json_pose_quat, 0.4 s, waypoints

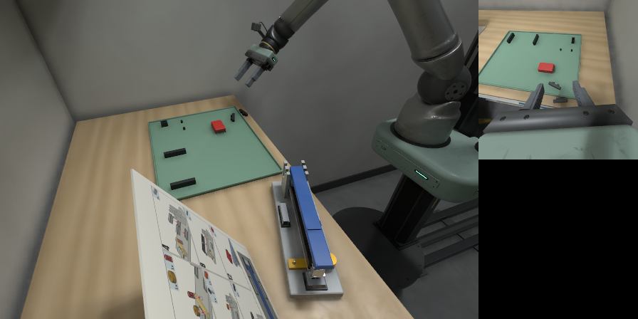R 487 -364 131, 75 16 -64, 21 -98 0, 58. Camera 801 447 469, -26 -74 -62, -94 35 -2
{"arm": {"position": [0.487, -0.364, 0.131], "rotation": [0.044, -0.901, -0.097, -0.420], "gripper": 0.058}}

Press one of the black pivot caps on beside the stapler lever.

{"arm": {"position": [0.487, -0.364, 0.040], "rotation": [0.043, -0.901, -0.097, -0.421]}}
